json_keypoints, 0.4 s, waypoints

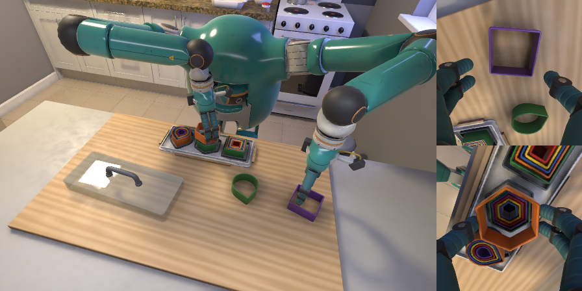R 342 -13 948, -5 9 -99, 87 50 0, 69, tips 0 -44 146, 12 41 147, -12 41 147. L 486 282 949, -1 1 -100, 95 -32 -1, 86, tips 0 52 145, 12 -51 147, -12 -51 147. Base. Camera 906 136 1424, -72 -14 -68, -23 97 4
{"right": {"points": [347.9, -23.3, 1067.8, 303.3, -34.7, 948.5, 380.2, 9.1, 948.4], "thumb": [0.0, -44.2, 145.8], "index": [11.5, 41.4, 146.9], "middle": [-11.5, 41.5, 146.9]}, "left": {"points": [487.3, 281.1, 1068.8, 536.0, 264.9, 948.2, 435.9, 298.9, 949.5], "thumb": [0.0, 51.9, 145.4], "index": [11.5, -51.0, 147.0], "middle": [-11.5, -50.9, 146.9]}, "base": [0.0, 0.0, 0.000]}

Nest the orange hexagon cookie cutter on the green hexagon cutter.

{"right": {"points": [347.8, -24.2, 1068.0, 310.0, -31.7, 948.6, 373.8, 4.8, 948.7], "thumb": [0.0, -40.0, 145.7], "index": [11.5, 37.8, 146.7], "middle": [-11.5, 37.6, 146.8]}, "left": {"points": [495.6, 293.5, 1062.3, 544.2, 274.6, 942.0, 444.8, 311.0, 942.6], "thumb": [0.0, 52.1, 145.4], "index": [11.5, -51.4, 147.0], "middle": [-11.5, -51.2, 146.9]}, "base": [0.1, 0.1, 0.000]}
